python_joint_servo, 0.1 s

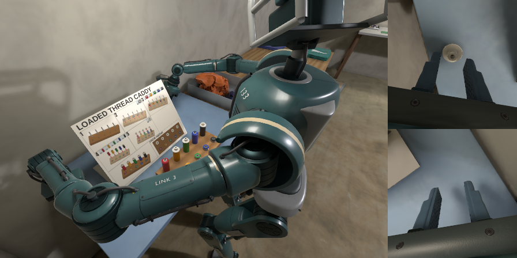R joints 70 43 -77 73 91 -62 -34, 596 -220 60, 23 39 -89, 85 -52 0, 34. L joints 79 47 -92 58 89 -78 -20, 564 403 40, 0 -1 -100, -52 -85 1, 34. Torso joints 401. Base. Camera 58 502 656, 33 -67 -67, -90 -44 0
right.servo_j([1.217, 0.752, -1.341, 1.272, 1.590, -1.081, -0.594])
right.gripper.move(0.034)
left.servo_j([1.378, 0.816, -1.598, 1.006, 1.554, -1.357, -0.353])
left.gripper.move(0.034)
torso.move(0.401)
base.move(0.000, 0.000, 0.000)

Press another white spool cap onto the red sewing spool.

right.servo_j([1.217, 0.753, -1.341, 1.273, 1.589, -1.080, -0.593])
